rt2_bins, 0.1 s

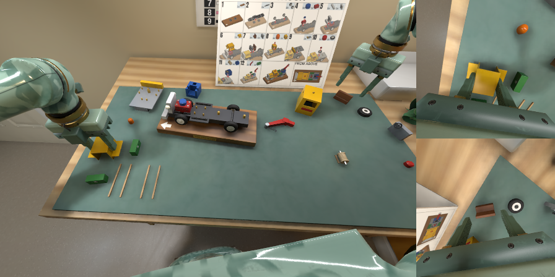R 542 -569 69, 0 0 -100, -83 -55 0, 66. L 462 230 42, 1 0 -100, -11 -99 0, 43. Base. Head -10 55. Camera 165 -13 436, 57 -10 -82, -17 -98 0

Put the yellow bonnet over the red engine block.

0 128 128 128 128 128 128 101 129 126 139 128 128 131 178 128 128 128 128 128
